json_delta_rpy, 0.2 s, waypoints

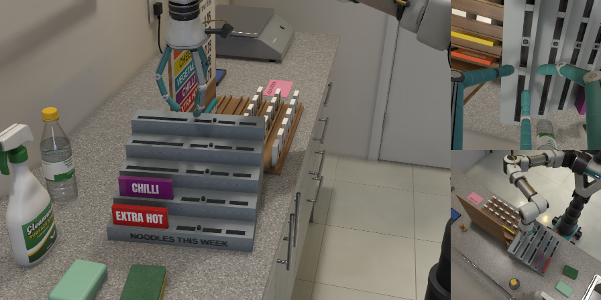R 586 -139 200, 0 -8 -100, 28 96 -8, 41, tips 0 -27 200, 23 13 199, -24 14 199. Base. Camera 227 921 728, 22 -84 -49, -97 -26 0

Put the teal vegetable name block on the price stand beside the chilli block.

{"arm": {"position": {"x": -2.8, "y": -112.1, "z": -18.2}, "rotation": {"roll": -2.1, "pitch": -1.3, "yaw": 18.1}, "grip": 0.24, "thumb": {"thumb_x": 0.0, "thumb_y": -0.5, "thumb_z": 0.0}, "index": {"index_x": -0.3, "index_y": -0.2, "index_z": -0.1}, "middle": {"middle_x": -0.5, "middle_y": 0.1, "middle_z": -0.5}}, "base": {"forward": -0.1, "left": -0.5, "turn_left": 0.0}}
